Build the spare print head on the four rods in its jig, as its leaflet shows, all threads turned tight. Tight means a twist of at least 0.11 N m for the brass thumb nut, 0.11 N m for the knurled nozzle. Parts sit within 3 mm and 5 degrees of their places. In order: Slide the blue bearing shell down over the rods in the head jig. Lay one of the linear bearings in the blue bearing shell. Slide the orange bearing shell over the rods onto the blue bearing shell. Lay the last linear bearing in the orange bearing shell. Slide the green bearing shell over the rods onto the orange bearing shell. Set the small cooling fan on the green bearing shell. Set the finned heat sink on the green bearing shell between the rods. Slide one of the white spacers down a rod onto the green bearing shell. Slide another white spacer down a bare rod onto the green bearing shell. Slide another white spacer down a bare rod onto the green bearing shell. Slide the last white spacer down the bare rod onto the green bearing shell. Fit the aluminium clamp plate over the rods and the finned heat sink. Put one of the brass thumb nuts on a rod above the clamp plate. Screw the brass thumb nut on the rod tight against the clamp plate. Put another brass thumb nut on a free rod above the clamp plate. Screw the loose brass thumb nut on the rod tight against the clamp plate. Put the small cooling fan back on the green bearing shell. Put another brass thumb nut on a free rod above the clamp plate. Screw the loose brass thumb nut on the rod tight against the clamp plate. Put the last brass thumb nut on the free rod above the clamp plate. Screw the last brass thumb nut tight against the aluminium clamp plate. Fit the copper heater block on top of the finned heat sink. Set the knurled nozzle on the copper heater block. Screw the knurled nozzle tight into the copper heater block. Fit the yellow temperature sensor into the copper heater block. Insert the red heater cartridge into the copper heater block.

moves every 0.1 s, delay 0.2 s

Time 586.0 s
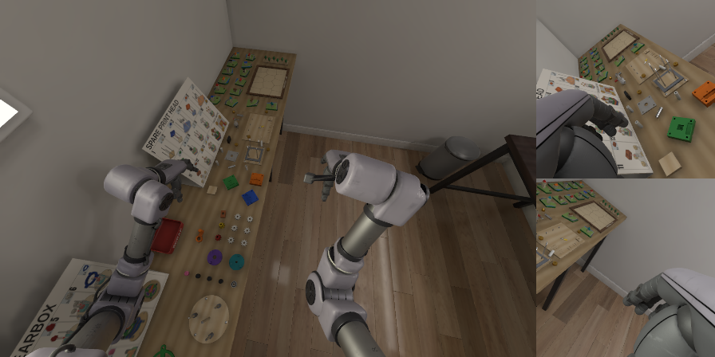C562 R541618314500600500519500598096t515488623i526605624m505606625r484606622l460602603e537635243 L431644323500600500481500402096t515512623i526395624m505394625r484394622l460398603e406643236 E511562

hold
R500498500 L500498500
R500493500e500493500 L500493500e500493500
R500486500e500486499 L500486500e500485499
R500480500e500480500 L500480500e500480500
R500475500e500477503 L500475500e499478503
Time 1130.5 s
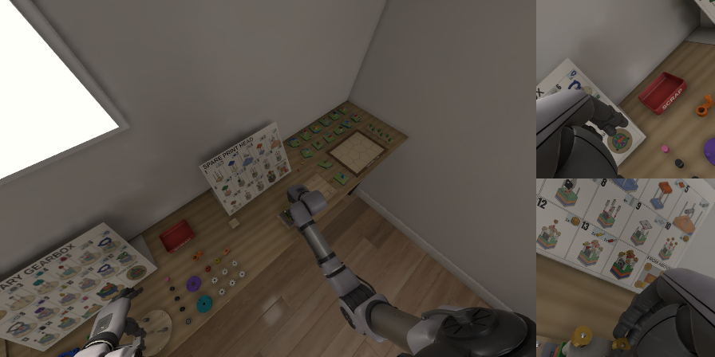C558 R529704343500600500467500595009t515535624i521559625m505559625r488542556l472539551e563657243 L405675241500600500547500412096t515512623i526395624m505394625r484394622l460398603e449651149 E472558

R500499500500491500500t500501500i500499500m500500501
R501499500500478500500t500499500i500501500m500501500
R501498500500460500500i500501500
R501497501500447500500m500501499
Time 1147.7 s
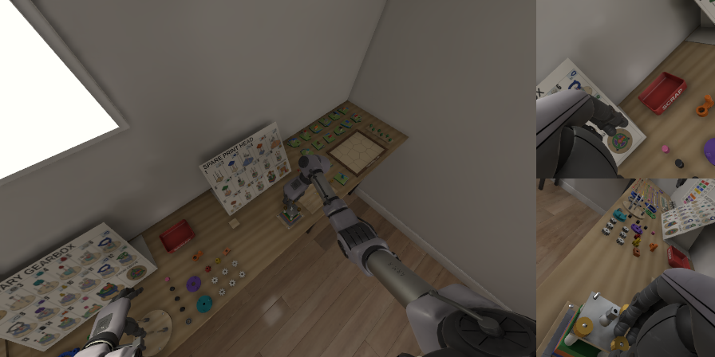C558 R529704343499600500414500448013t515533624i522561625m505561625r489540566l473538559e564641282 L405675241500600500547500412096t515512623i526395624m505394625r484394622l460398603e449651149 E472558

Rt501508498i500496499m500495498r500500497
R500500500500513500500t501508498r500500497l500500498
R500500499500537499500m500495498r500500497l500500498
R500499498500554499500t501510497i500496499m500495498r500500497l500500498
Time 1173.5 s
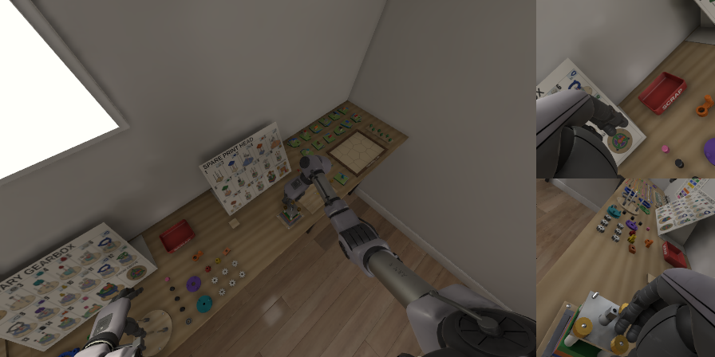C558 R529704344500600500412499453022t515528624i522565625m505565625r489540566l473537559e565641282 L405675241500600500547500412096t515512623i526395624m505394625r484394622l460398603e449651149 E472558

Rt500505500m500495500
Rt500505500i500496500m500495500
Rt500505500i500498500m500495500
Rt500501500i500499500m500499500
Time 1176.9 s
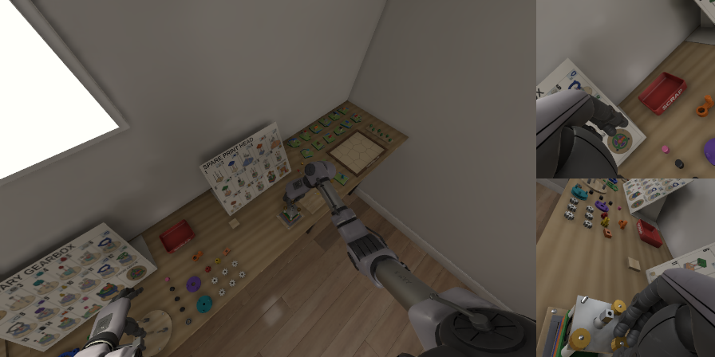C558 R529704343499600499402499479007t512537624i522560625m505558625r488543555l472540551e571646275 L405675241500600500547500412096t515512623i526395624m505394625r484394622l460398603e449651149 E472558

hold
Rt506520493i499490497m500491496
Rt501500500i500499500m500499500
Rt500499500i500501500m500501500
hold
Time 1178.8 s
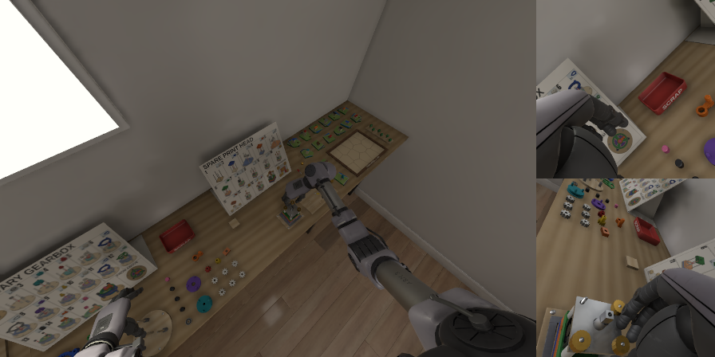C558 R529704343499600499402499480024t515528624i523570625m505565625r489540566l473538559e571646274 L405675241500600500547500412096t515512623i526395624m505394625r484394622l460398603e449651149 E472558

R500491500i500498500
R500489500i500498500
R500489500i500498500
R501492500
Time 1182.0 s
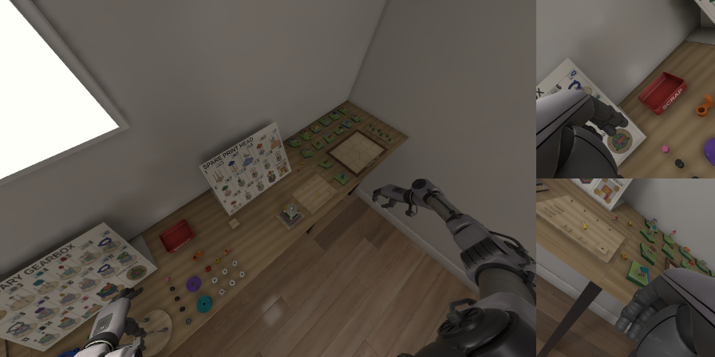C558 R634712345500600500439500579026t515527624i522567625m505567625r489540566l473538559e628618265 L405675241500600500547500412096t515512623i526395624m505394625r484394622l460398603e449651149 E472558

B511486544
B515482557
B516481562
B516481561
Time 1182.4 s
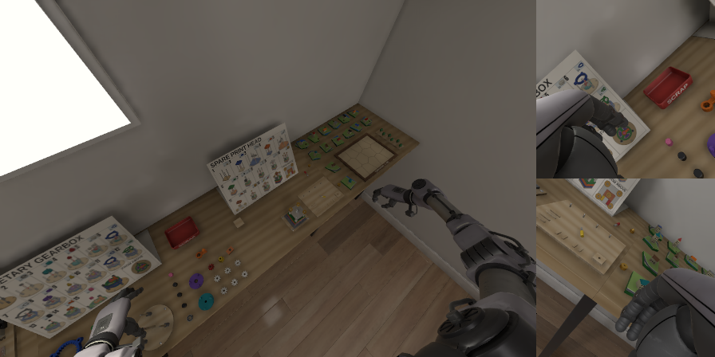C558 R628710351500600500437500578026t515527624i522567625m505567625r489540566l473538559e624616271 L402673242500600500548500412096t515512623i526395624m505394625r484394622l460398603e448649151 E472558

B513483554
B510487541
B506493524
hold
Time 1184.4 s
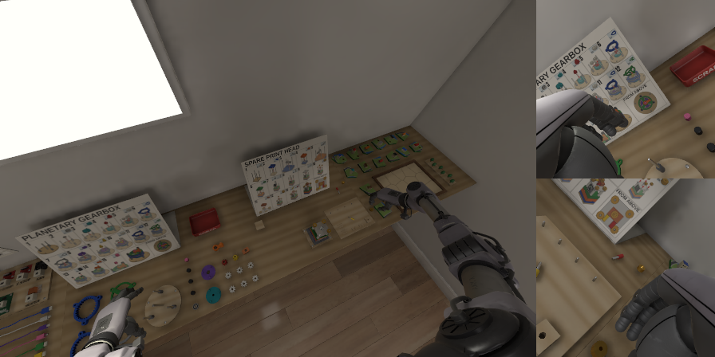C558 R633719346500600500439500579026t515527624i522567625m505567625r489540566l473538559e622622269 L405673242500600500546500411096t515512623i526395624m505394625r484394622l460398603e449649150 E472558

hold
hold
Rt500502500m500499500
Rt500505500i500496500m500495500
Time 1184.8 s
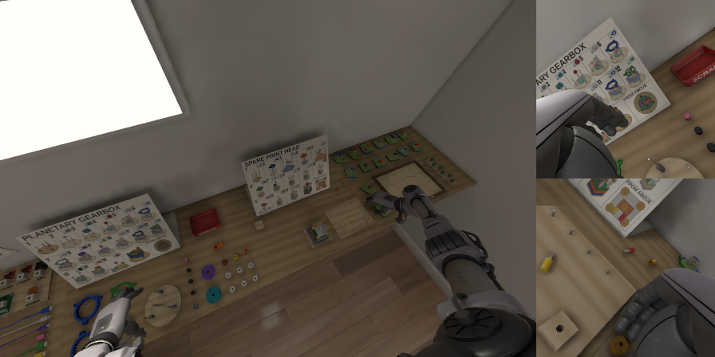C558 R631724345500600500439500579026t515527624i522567625m505567625r489540566l473538559e615626274 L405673242500600500546500411096t515512623i526395624m505394625r484394622l460398603e449649150 E472558

Rt500505500
Rt500505500i500496500m500495500
Rt500504500i500496500m500495500
Rt500504500i500496500m500495500
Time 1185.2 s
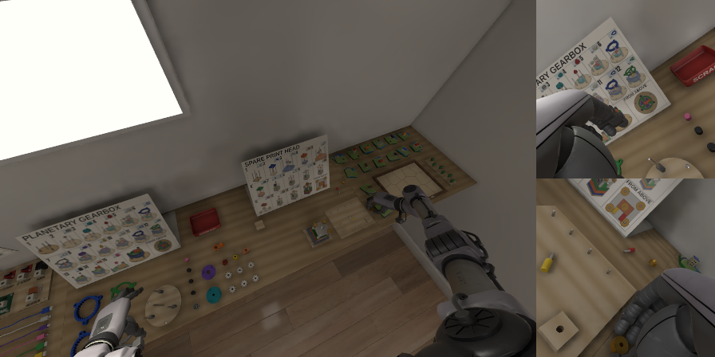C558 R631724345500600500439500579017t515531624i522564625m505563625r489540566l473538559e615626274 L405673242500600500546500411096t515512623i526395624m505394625r484394622l460398603e449649150 E472558

Rt500499500i500496500m500495500
R500501500t500503499i500499500m500499499
Rt501508497i500498499m500498498r500500499l500500499
R500502500t501514496i500497499m500497498r500500497l500500497
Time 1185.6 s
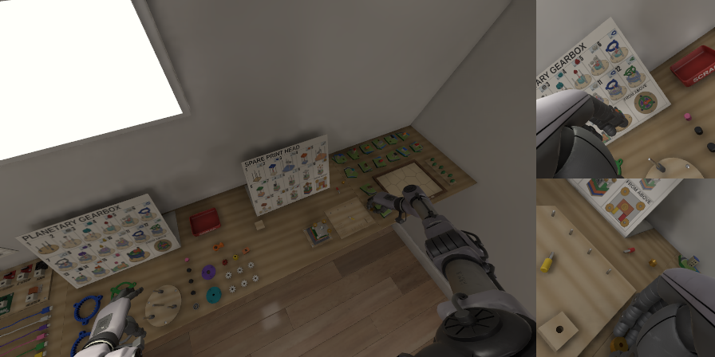C558 R631724345500600500439500579013t515532625i522561625m505558626r489540566l473538559e615626274 L405673242500600500546500411096t515512623i526395624m505394625r484394622l460398603e449649150 E472558

Ri500495498m500495498
Rt501509497i500495498m500496498r500500497l500500498
Rt501509497m500495498r500500497l500500498
Rt501506498i500496499m500497499l500500498
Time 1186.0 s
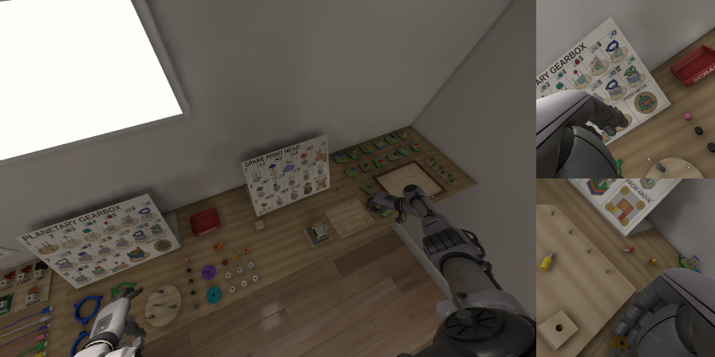C558 R632725345500600500439500579010t515535624i522562625m505558625r489540563l473538556e614626275 L405673242500600500546500411096t515512623i526395624m505394625r484394622l460398603e449649150 E472558

Rr500500497l500500498
Rl500501498
Rr500501497l500501498
R499499499
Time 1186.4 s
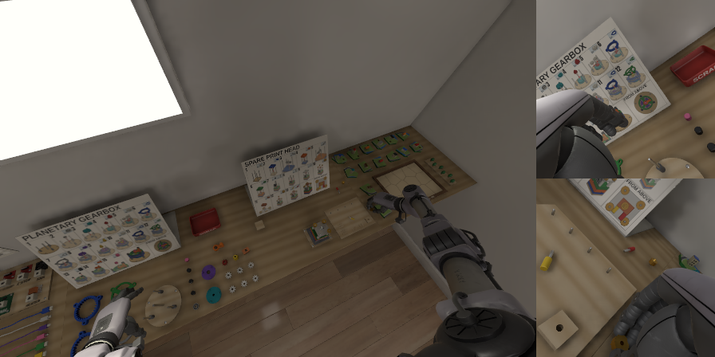C558 R631725345500600500439500579010t515535624i522561625m505558625r489540560l473538554e614626275 L405673242500600500546500411096t515512623i526395624m505394625r484394622l460398603e449649150 E472558

R495492497500497500500
R489483494500493500500r500501499l500501499
R482477491500490500500
R467473486500482500500
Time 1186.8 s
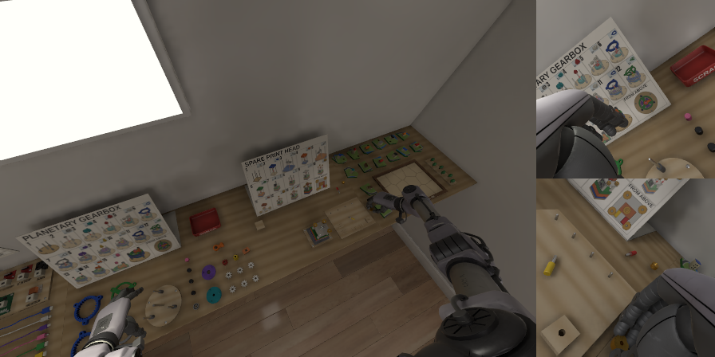C558 R630723344500600500436500577010t515535624i522562625m505558625r488541557l473539552e617626272 L405673242500600500546500411096t515512623i526395624m505394625r484394622l460398603e449649150 E472558

R453472479500474501500t500509498i500495499r500501499l500501499
R446473475500470501500t501510497i500494498m500496498
R444474474500469501500
R445475475500469501500t501510497
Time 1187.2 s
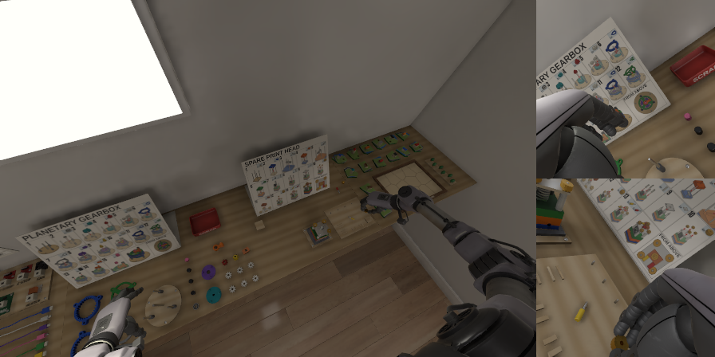C558 R614711337501600500416500555010t515535624i522562625m505559625r488543556l472540551e630617261 L405673242500600500546500411096t515512623i526395624m505394625r484394622l460398603e449649150 E472558

R445476476499469501500
R444478476499469501500
R443479475500468501500
R443481475500468501500
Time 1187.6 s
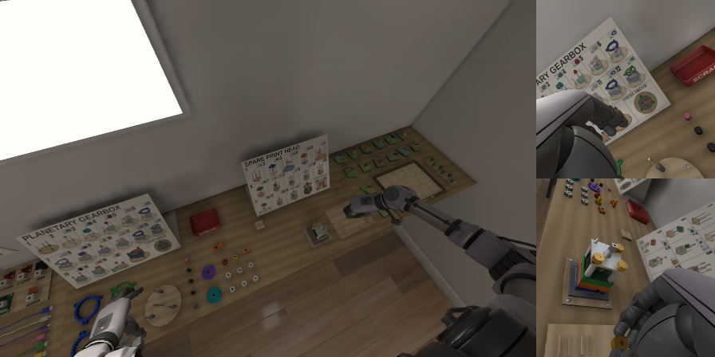C558 R591701326501600500401501512010t515535624i522561625m505558625r488543555l472541551e635611259 L405673242500600500546500411096t515512623i526395624m505394625r484394622l460398603e449649150 E472558

R444484476500469500500
R447489478500471500500
R455495481499475500500
R468503487499482500500
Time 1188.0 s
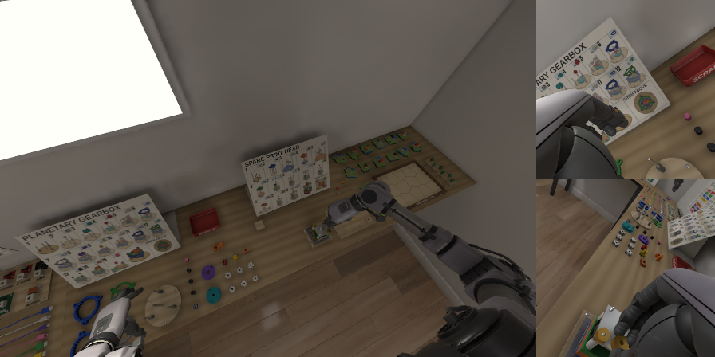C558 R566693315500600501406501466010t515535624i522561625m505558625r488543555l472541551e627623257 L405673242500600500547500411096t515512623i526395624m505394625r484394622l460398603e449649151 E472558

R482510493500490501500
R492509497500495501500t500506499i500496499m500498500
R498503499499498500500
Rt500506498
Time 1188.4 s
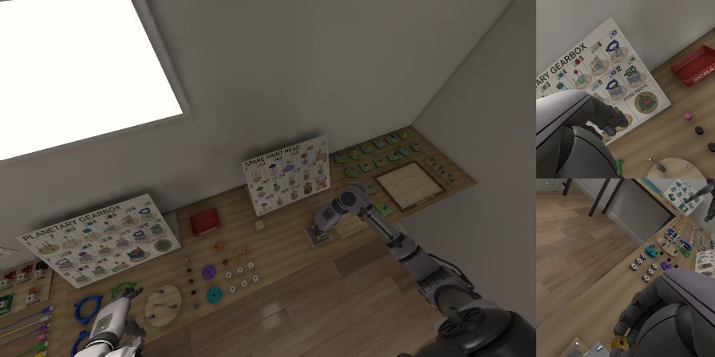C558 R555696310500600500416500446010t515535624i522561625m505558625r488543555l472541551e610639255 L405673242500600500546500411096t515512623i526395624m505394625r484394622l460398603e449650151 E472558

hold
R500500500
hold
R500501500
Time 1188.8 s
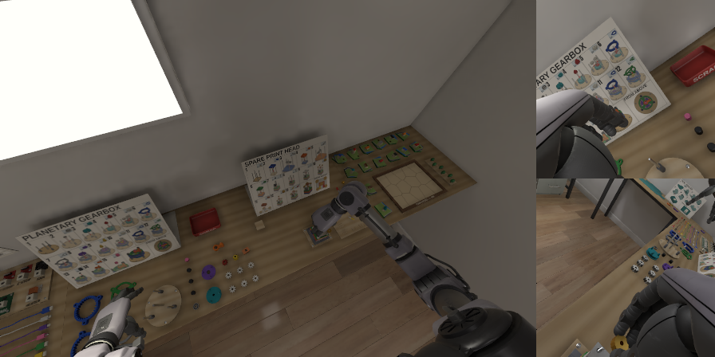C558 R554696310500600500417500445010t514535624i522562625m505559626r488543555l472541551e609640255 L405673242500600500546500411096t515512623i526395624m505394625r484394622l460398603e449649150 E472558

R503507498
R505511495
R504508496
hold
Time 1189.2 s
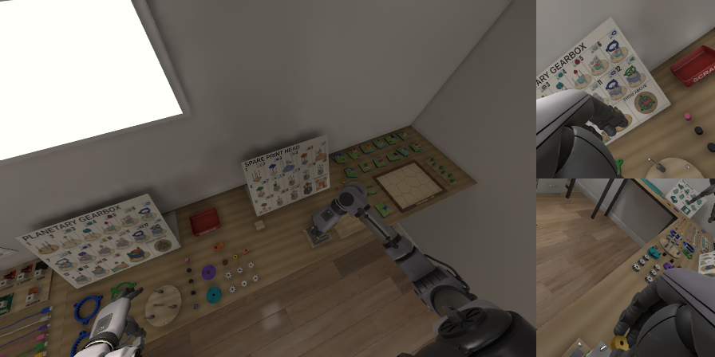C558 R555698309500600499417500445010t514535624i522562625m505559626r488543555l472541551e608641254 L405673242500600500546500411096t515512623i526395624m505394625r484394622l460398603e449649150 E472558

hold
R500500500
Rm500496498
hold
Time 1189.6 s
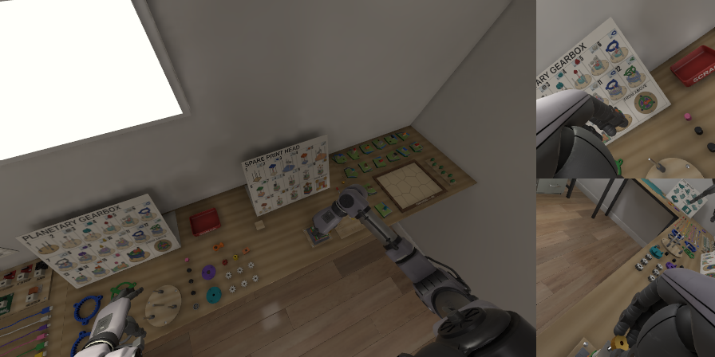C558 R556699308500600500417500445010t514535624i522562625m505559626r488543555l472541551e609641253 L405673242500600500546500411096t515512623i526395624m505394625r484394622l460398603e449649150 E472558

hold
R500501500
R500502499
R500502499
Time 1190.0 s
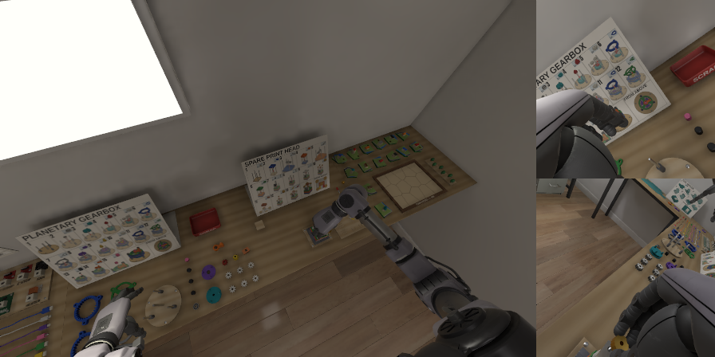C558 R556699308500600500417500445010t514535624i522561625m505558625r488543555l472541551e609641253 L405673242500600500546500411096t515512623i526395624m505394625r484394622l460398603e449649150 E472558

R500502500
R500503500
R500504500
R500504500
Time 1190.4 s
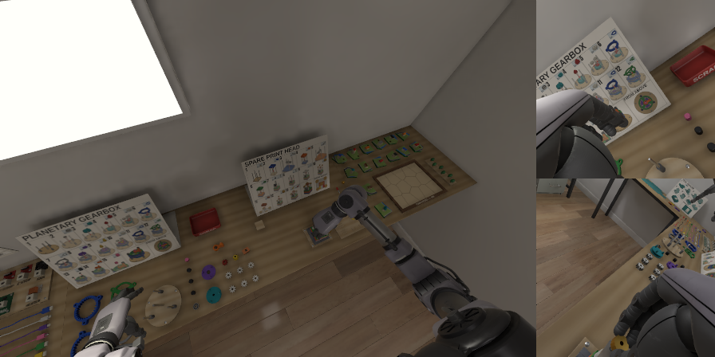C558 R556700308500600500417500445010t514535624i522561625m505558625r488543555l472541551e608641253 L405673242500600500546500411096t515512623i526395624m505394625r484394622l460398603e449649150 E472558

R499504500
hold
R500501500
hold
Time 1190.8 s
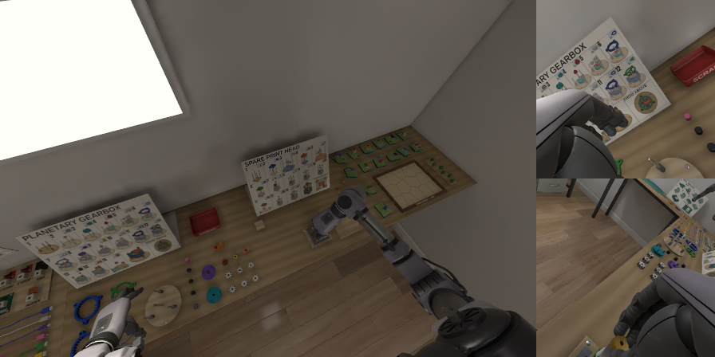C558 R556702308500600499417500445010t514534624i522561625m505558625r488543555l472541551e607642253 L405673242500600500546500411096t515512623i526395624m505394625r484394622l460398603e449649150 E472558

hold
R500499499501524500500t502508498i500496499m500497499
R499499498501547499500
R500499496500557500500t502509498i500495499
R498499498500558501500t501510497i500494498m500496498
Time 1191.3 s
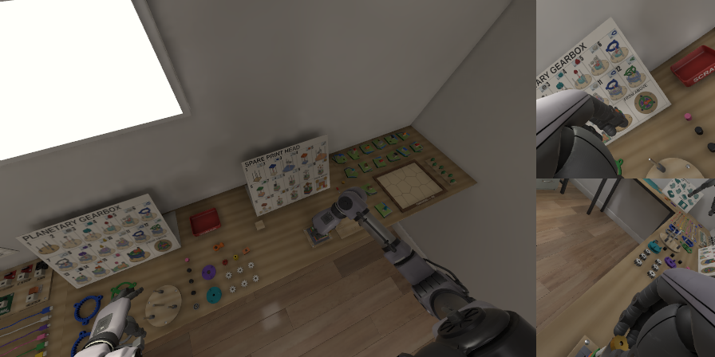C558 R555702308500600500410500456010t515534624i522561625m505558625r488543555l472541551e611640250 L405673243500600500546500411096t515512623i526395624m505394625r484394622l460398603e449649150 E472558

R499499499501557501500t501512497i499493498m500495498
R499499499501557501500t501512496
R498499499501557500500t502512496
R498500499501554500500
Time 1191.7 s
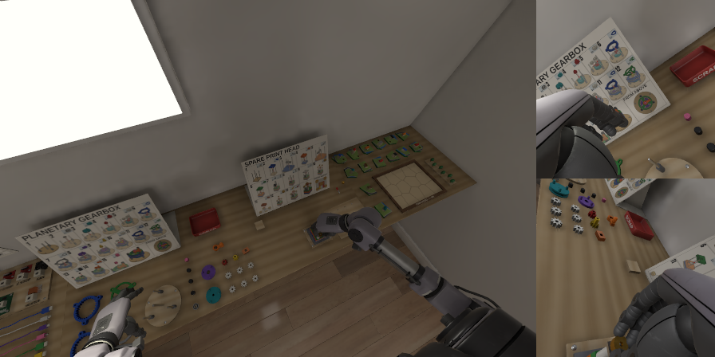C558 R556702308501600499407501538010t514534624i522561625m505558625r488543555l472541551e619636233 L405673242500600500546500411096t515512623i526395624m505394625r484394622l460398603e449649150 E472558

R498500499502535500500
R500500500
hold
Rt502510497i500494498m500496498
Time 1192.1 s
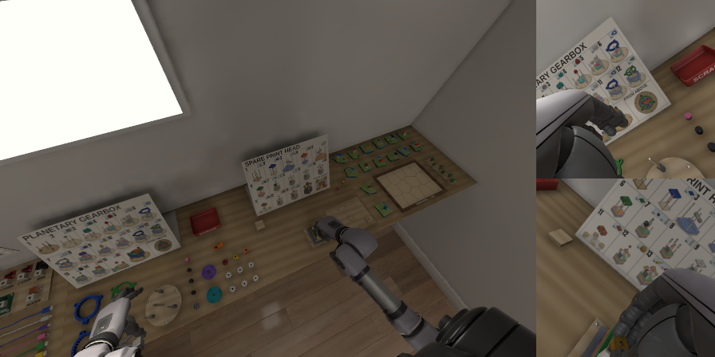C558 R557702301499600500454500589010t514535624i522561625m505558625r488543555l472541551e604645208 L407674237500600500546500411096t515512623i526395624m505394625r484394622l460398603e451650145 E472558

Rt502508498i500495498m500497499
R499500500500497500500t501504499i500498499m500499499
R500500500500492500500t500501500i500500501m500500501
R500499500500478500500t499500500i500501500m500501500
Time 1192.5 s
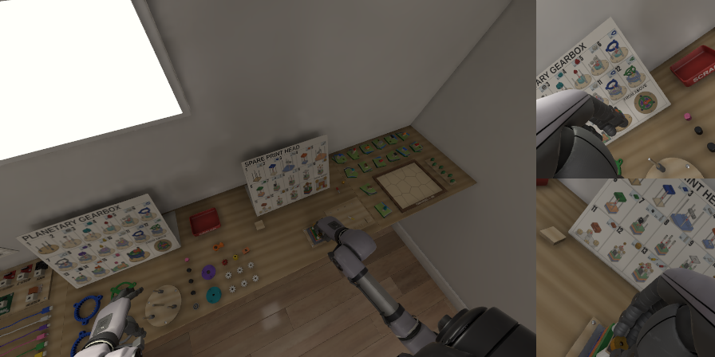C558 R555702307500600500455500589010t515535624i522561625m505558625r488543555l472541551e601645213 L405673242500600500546500411096t515512623i526395624m505394625r484394622l460398603e449649150 E472558

R501498500499460500500m500501500
R501498501499448500500t500499499i500501499m500501499
R501498501500443500500i500501500m500502500
R499498501500443501500t500496499i500504500m500504499
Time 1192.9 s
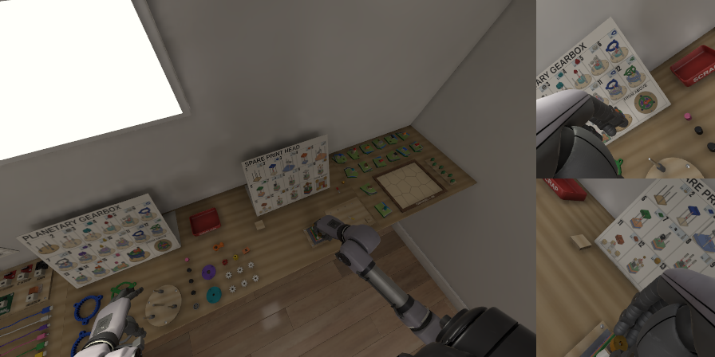C558 R555702307500600500429500570012t514533624i522563625m505559625r488543555l472541551e612641221 L405673242500600500546500411096t515512623i526395624m505394625r484394622l460398603e449649150 E472558

R499498501499443501500i500502500m500504500
R499500501499443501500t500497500m500503500r500499502l500499501
R501502501499443500500t501499501m500502501r500499505l500499504
R501502500498456500500r500497506l500499504
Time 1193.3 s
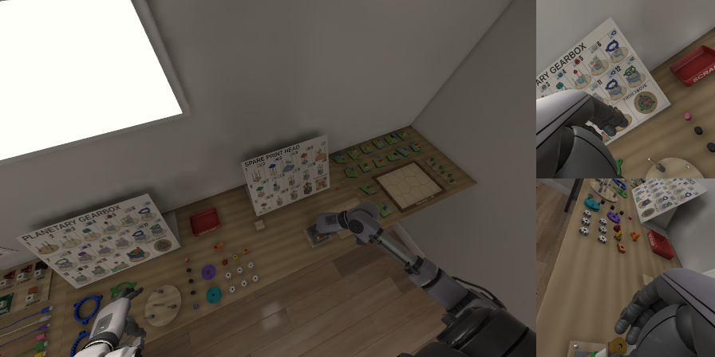C558 R556701308501600501400501495019t514530623i522565625m505563625r488543555l472541551e619636243 L405673242500600500546500411096t515512623i526395624m505394625r484394622l460398603e449649150 E472558

R499500500498478500500m500501500r500498506l500499505
R500500500r500499505l500499504
Rr500500504l500499504
hold
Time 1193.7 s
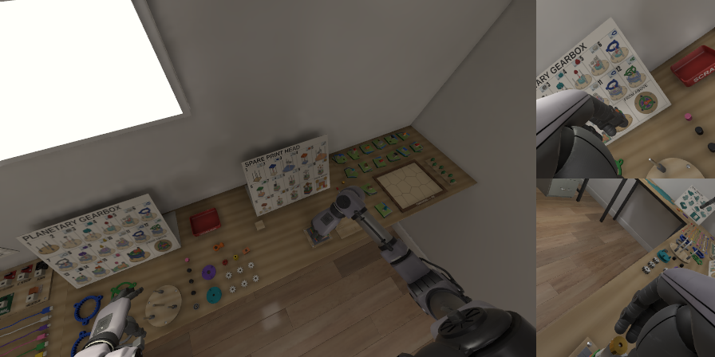C558 R556702308499600500421500438021t515529624i522565625m505565625r489540562l473539555e605643253 L405673243500600500546500411096t515512623i526395624m505394625r484394622l460398603e449649150 E472558

Rt500504500i500498500m500497500
Rt500505500i500496500m500495500l500499501
Rt500505500m500495500
Rt500505500i500496500m500495500
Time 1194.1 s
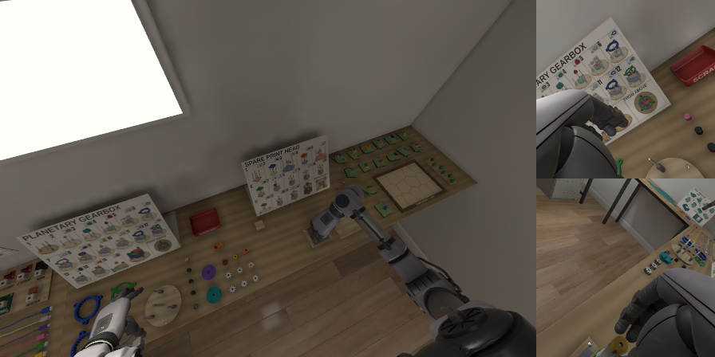C558 R556702308500600500421500438020t515529624i522565625m505564625r489540566l473538559e605643253 L405673242500600500546500411096t515512623i526395624m505394625r484394622l460398603e449649150 E472558

Rt500500499i500496500m500495500
Rt500502499i500499500m500499500
Rt501507498i500498499m500498499r500500499l500500499
Rt501513496i500496498m500497497r500500497l500500497
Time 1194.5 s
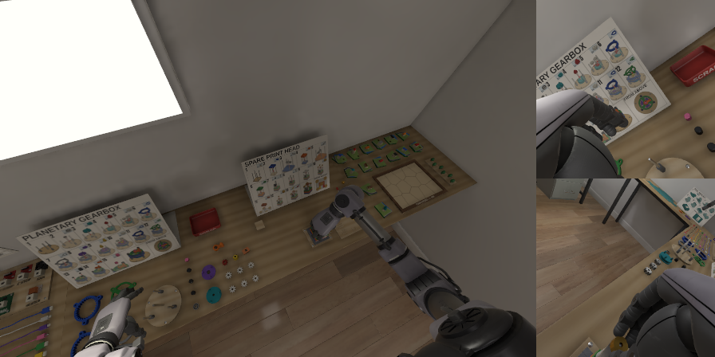C558 R556702308500600500421500438012t515532625i522561626m505559626r489540566l473537560e605643253 L405673242500600500546500411096t515512623i526395624m505394625r484394622l460398603e449649150 E472558

Rt501515495i500494498m500494497
Rt501514496r500500497l500500497
R500500500500513500500r500500497
R499500499501537500500l500500498
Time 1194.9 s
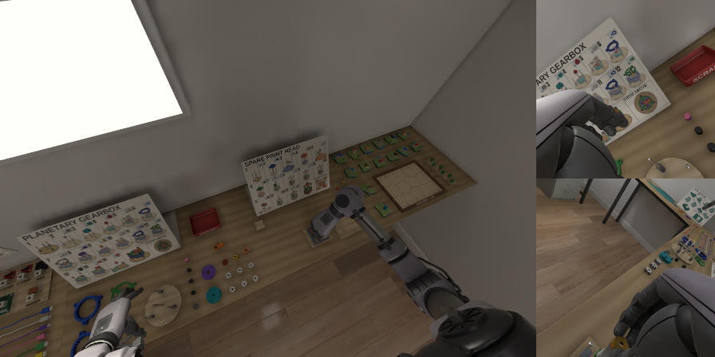C558 R556702308500600500421500438010t515535624i522561625m505559625r489540563l473537557e605643253 L405673242500600500546500411096t515512623i526395624m505394625r484394622l460398603e449649150 E472558

R500499499501554499500i499493498m500495498r500500497l500500498
R499499499500560500500
R498499499501560501500t503512496r500501497l500501498
R499499499501561501500
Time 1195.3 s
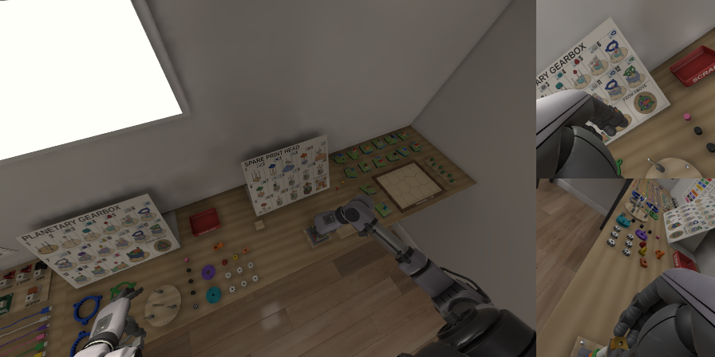C558 R556702308502600500400502490009t514535624i522561625m505558625r489540559l473537554e616638246 L405673242500600500546500411096t515512623i526395624m505394625r484394622l460398603e449649150 E472558

R499500499501560501500
R499501500502560500500r500501499l500501498
R499501499502548500500
R499500499501525500500
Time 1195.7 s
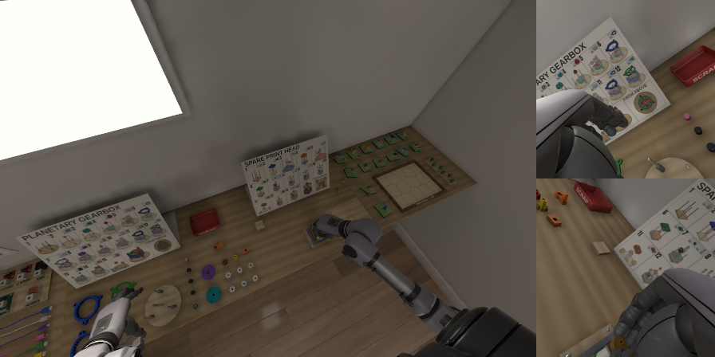C558 R556702308500600499429501570009t514535624i522561625m505558625r488541557l473538553e615639225 L405673242500600500546500411096t515512623i526395624m505394625r484394622l460398603e449649150 E472558

Rr500501499l500501499
Rt503510497i500494498m500497498
Rt503508498i500495499m500498499l500501500
hold
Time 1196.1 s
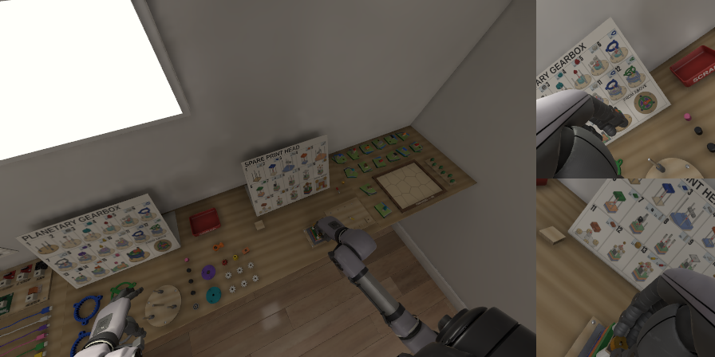C558 R556702307500600500456500590009t514535624i522561625m505558625r488542556l472540551e602645213 L405673242500600500546500411096t515512623i526395624m505394625r484394622l460398603e449649150 E472558

R499500500500499500500t502506498i500496499
R499501500500494500500t500502499i500499499m500499499
R500500500500486500500t499500500i500500499m500500499
R501499500500469500500i500501500m500501500
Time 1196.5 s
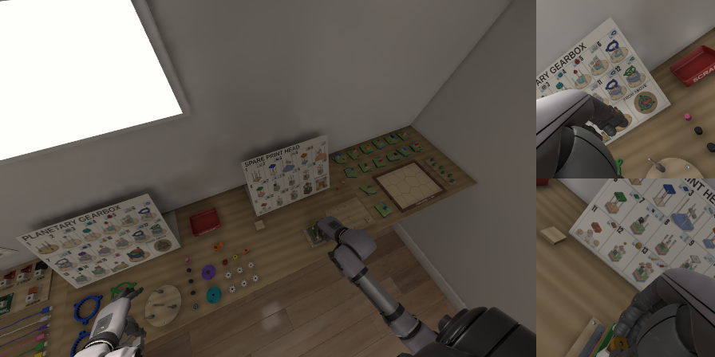C558 R556702307500600500455500589010t515535624i522561626m505558625r488543556l472540551e602645213 L405673242500600500546500411096t515512623i526395624m505394625r484394622l460398603e449649150 E472558

R501498500500453500500t500499500i500501500m500501500
R501498501500446500500i500501500m500502500
R500498501499444500500t500498499i500503500m500503500
R499498501499442501500t500497500m500504500
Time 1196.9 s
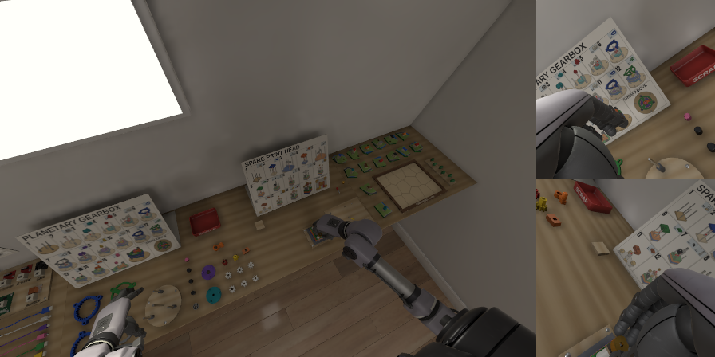C558 R556702307500600500422500562013t514533624i522563625m505560625r488543556l472540551e615639224 L405673242500600500546500411096t515512623i526395624m505394625r484394622l460398603e449649150 E472558

R499498500499443501500i500501500
R500501501499442501500t500498500r500498504l500498503
R500502501499446500500m500501501r500499505l500499504
R500501501499467500500t501499500r500499505l500499505
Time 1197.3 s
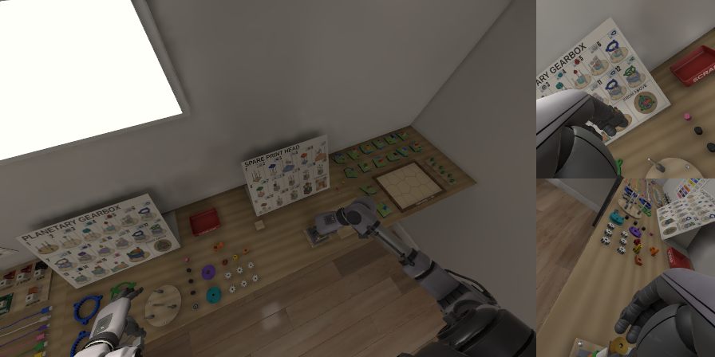C558 R556701308501600501404501474019t514530624i522565625m505564624r488543556l472540551e618636245 L405673242500600500546500411096t515512623i526395624m505394625r484394622l460398603e449649150 E472558

R500500500499488500500r500499506l500499505
Rr500499505
Rl500499503
Rt500501500i500499500m500498500r500500502
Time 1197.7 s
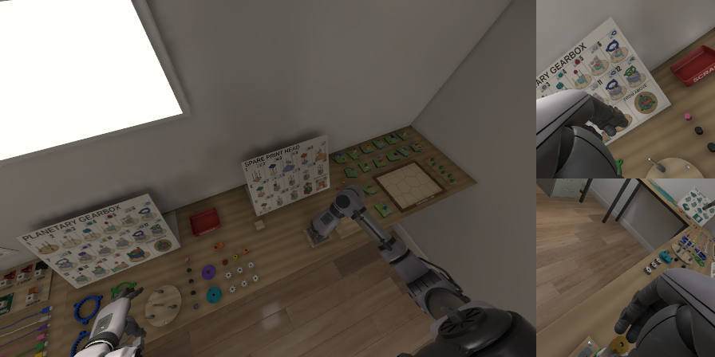C558 R556702308500600500422500438021t515529624i522565625m505565625r489540563l473538558e605643253 L405673242500600500546500411096t515512623i526395624m505394625r484394622l460398603e449649150 E472558

Rt500504500i500495500m500495500
Rm500495500
Rt500504500i500495500m500495500
Rt500504500i500499500m500494500
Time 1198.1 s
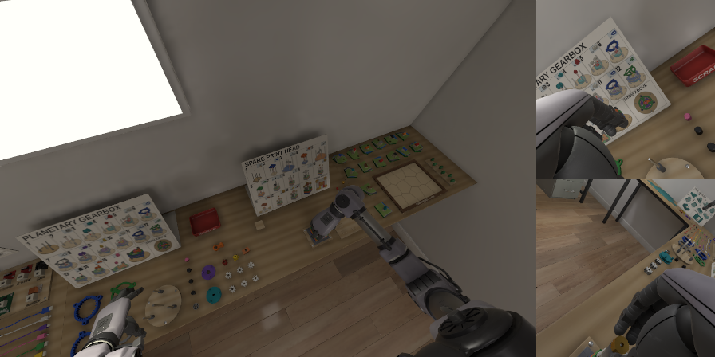C558 R556702308500600500421500438016t515531624i522562625m505561626r489540566l473537560e605643253 L405673242500600500546500411096t515512623i526395624m505394625r484394622l460398603e449649150 E472558

Rt500501499i500498499m500499499
Rt500506498i500496499m500497498r500500498l500500499
Rt501509497i500495498m500496497r500500497l500500497
R500500500500504500500r500500497
R500500500500525500500i500495499m500495498r500500497l500500497
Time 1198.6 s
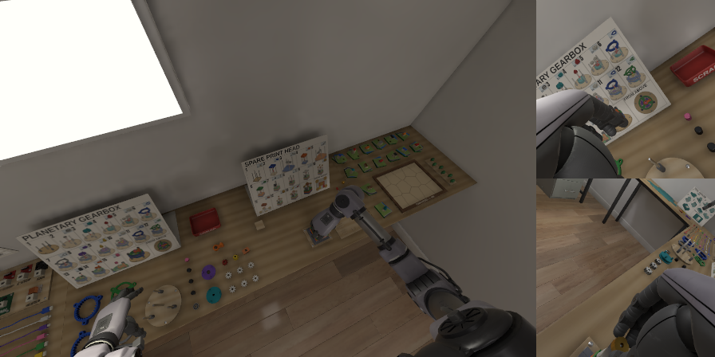C558 R556702308500600500421500438011t515533624i522560625m505559625r489540565l473537559e605643253 L405673242500600500546500411096t515512623i526395624m505394625r484394622l460398603e449649150 E472558

R500500500500547499500r500500497
R500499499500558500500t501509497r500500497l500500498
R498499499501561501500t501511497i500494498m500495498r500500497l500500498
R499499499501560501500t501512497m500494498r500501497l500501498
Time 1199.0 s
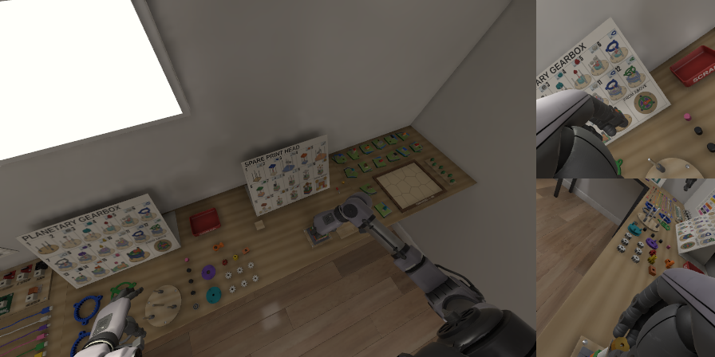C558 R556702308501600500405501469011t515534624i522560625m505558625r489540562l473537556e613639248 L405673242500600500546500411096t515512623i526395624m505394625r484394622l460398603e449649150 E472558

R499499499501561501500r500501497l500501498
R499500500501561500500t502512496m500494497l500501498
R499501499501556500500r500501498
R499501500501536500500
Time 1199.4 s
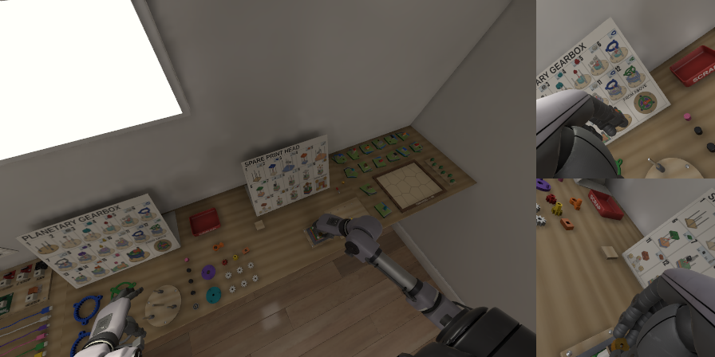C558 R556702307500600499423501563010t515534624i522559625m505559626r488541557l473538553e617638228 L405673242500600500546500411096t515512623i526395624m505394625r484394622l460398603e449649150 E472558

R500500500501514499500r500502499l500501499
hold
hold
R500500500500494500500t501509497i500495498m500495498
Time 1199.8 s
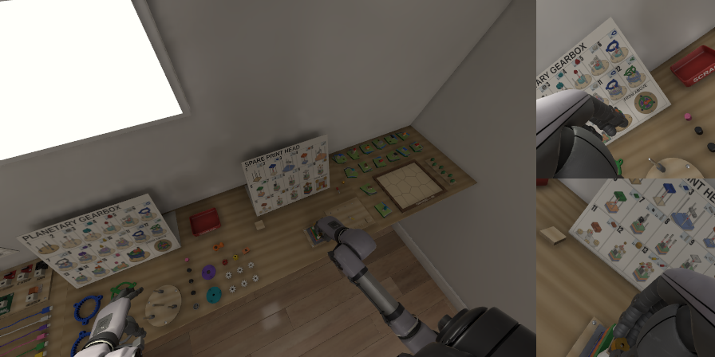C558 R556702308500600500456500590010t515534624i522559625m505558625r488543555l472539551e602645213 L405673243500600500546500411096t515512623i526395624m505394625r484394622l460398603e449649150 E472558

R500500500500486500500t500503499i500498499m500498499
R501499500500469500500t500499500i500501500m500501500
R501498500500453500500
R502498501500444500500t500499500i500501500m500501500
